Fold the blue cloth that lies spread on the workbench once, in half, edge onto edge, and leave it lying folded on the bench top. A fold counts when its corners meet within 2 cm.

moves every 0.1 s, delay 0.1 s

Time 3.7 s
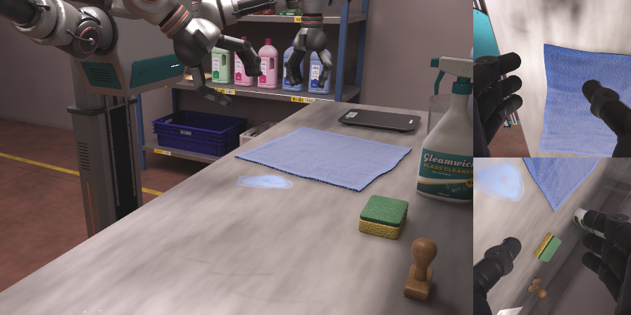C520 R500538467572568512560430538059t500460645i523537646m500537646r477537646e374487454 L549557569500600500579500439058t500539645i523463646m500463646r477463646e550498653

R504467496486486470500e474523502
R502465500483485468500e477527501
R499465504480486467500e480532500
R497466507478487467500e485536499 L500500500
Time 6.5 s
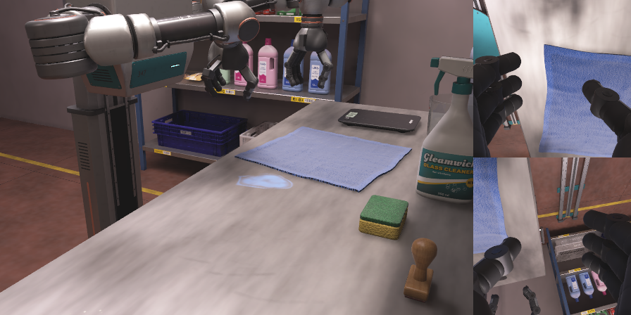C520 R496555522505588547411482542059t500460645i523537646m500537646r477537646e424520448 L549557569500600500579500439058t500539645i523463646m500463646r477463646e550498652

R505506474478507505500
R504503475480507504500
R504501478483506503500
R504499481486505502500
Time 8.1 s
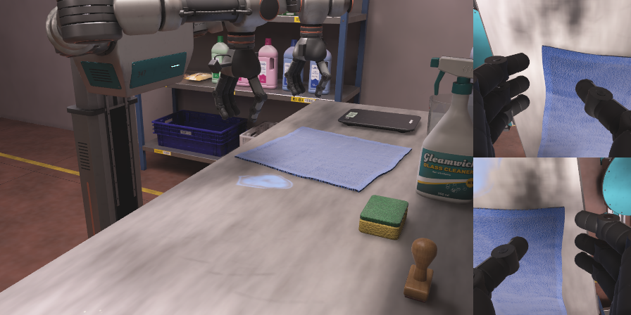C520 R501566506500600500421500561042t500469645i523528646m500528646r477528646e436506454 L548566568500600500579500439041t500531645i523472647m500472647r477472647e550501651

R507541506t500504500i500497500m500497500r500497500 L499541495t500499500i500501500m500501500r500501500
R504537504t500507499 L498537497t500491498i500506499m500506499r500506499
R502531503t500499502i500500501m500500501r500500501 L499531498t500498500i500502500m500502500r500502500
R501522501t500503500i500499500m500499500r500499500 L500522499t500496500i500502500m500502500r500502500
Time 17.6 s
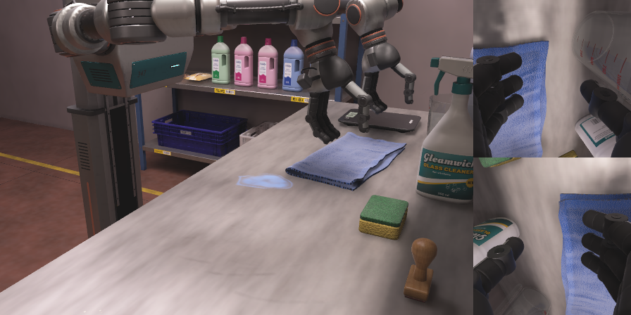C520 R553561470532592476428540556059t500461645i523538646m500538647r477538646e454508464 L595561528532592476573460444059t500539645i523462647m500462647r477462647e545508619

R496483504502500503500 L496483504502500502500
R497490503 L497490502502500502500
R498495501 L498496501
hold
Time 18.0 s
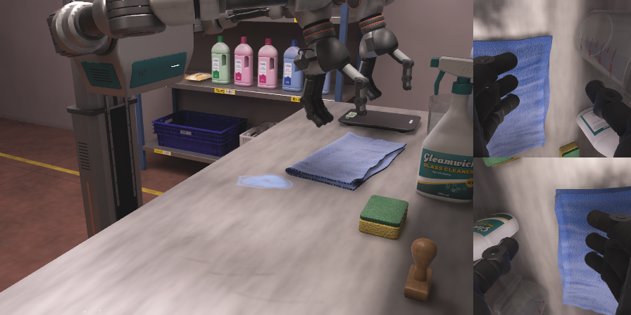C520 R550555471529593478426537557065t500458645i523540646m500540647r477540646e453504464 L593555530529593478574464443065t500542645i523460647m500459647r477460647e545504620

hold
hold
R506505497
R513510493501500501500
R521517489 L501500500
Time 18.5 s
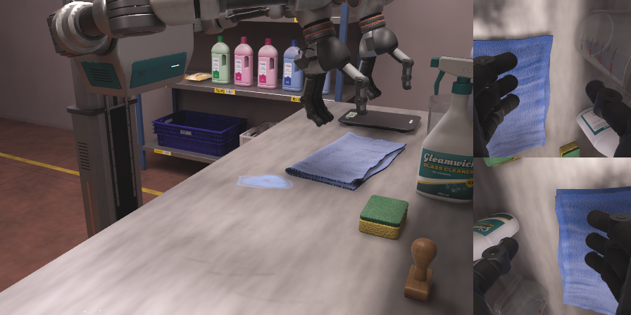C520 R551555471529593478426536557065t500457645i523540646m500540647r477540646e454504465 L593554530529593478574464443066t500542645i523460647m500459647r477459647e545504619

R527524486501500501500
R528530486
R526534487500500501500
R520535489500500501500
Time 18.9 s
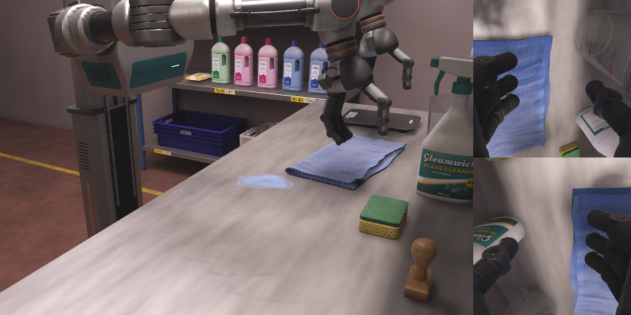C520 R562565466527594480426534558065t500457645i523540646m500540647r477540646e463511472 L593554530529593478574464443066t500542645i523460647m500459647r477459647e545504619

R514533493
R508525496500500500500
R503517498
R501512499
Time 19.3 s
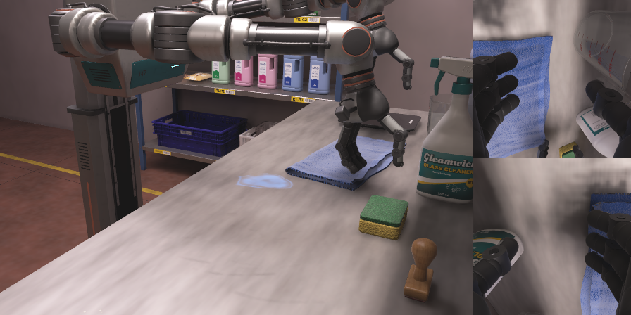C520 R568578462525595480425532558065t500457645i523540646m500540647r477540646e471519479 L593554530529593478574464443066t500542645i523460647m500459647r477459647e545504619

R500510499
R499508498
R499506497
R500505497
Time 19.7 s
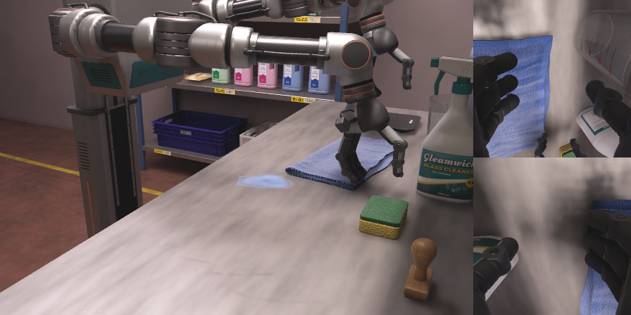C520 R568583462525595480425532558065t500457645i523540646m500540647r477540646e471522480 L593554530529593478574464443066t500542645i523460647m500459647r477459647e545504619

R500504498
R500503499
Rm500501500
hold
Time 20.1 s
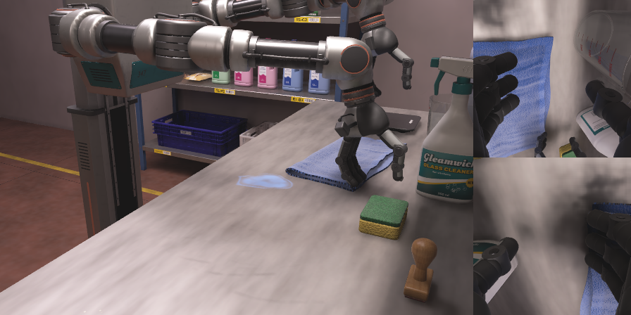C520 R568584461525595480425532558065t500457645i523540646m500540646r477540646e471523480 L593554530529593478574464443066t500542645i523460647m500459647r477459647e545504619

Rr500501500
Ri500501500
hold
Rr500501501
Ri500501501
Rm500502501
R500499499
R500495499m500502500
R500490499i500501500r500501500
R500485500
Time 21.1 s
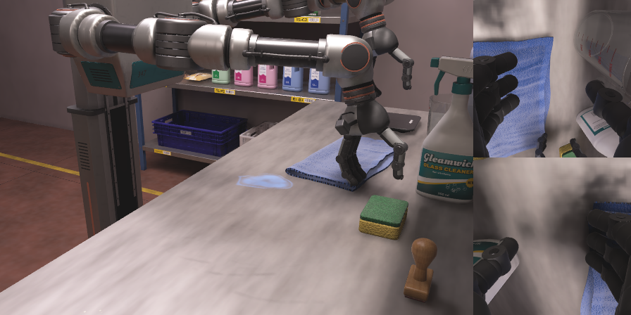C520 R568583461525595480425532558067t500457645i523541647m500542647r477541647e471522480 L593554530529593478574464443066t500542645i523460647m500459647r477459647e545504619

R497475503m500499500
R493466506
R490460507i500499500r500499500
R489459509
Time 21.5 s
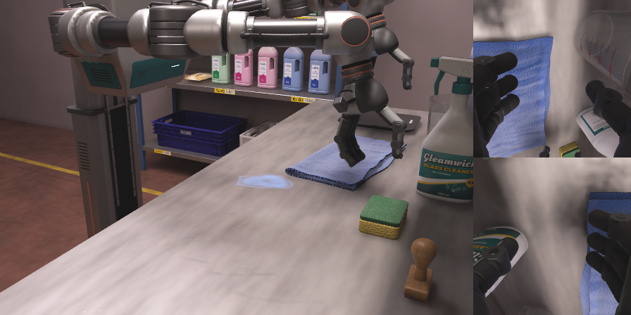C520 R566571462526595480425532558066t500457645i523542647m500542647r477542647e469516477 L593554530529593478574464443066t500542645i523460647m500459647r477459647e545504619

R489464509
R491472507
R495482504
R498490502
